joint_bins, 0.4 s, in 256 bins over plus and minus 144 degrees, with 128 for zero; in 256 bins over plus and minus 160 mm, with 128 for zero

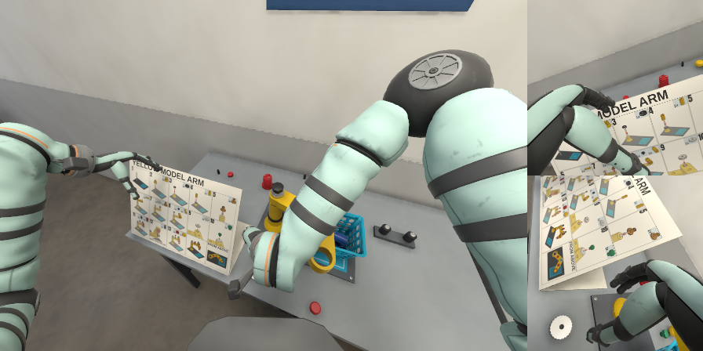R joints 119 21 -112 133 65 -75 153, 301 36 173, -1 1 -100, 92 40 0, 59, tips 13 4 105, 20 75 106, 5 75 105. L joints 23 49 20 122 114 -121 75, 419 310 309, -3 -42 -91, -100 9 0, 81, tips 13 10 103, 18 -89 104, 3 -90 105. Torso joints 299. Base. Head 2 40. Camera 114 5 631, 72 2 -70, 3 -100 0

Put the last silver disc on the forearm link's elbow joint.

112 121 125 119 125 116 134 187 128 128 128 128 128 128 128 128 128 128 128 128 128 128 128 128 255 128 128 128 128 128 128 128 128 128 128 128 128 128 128 128
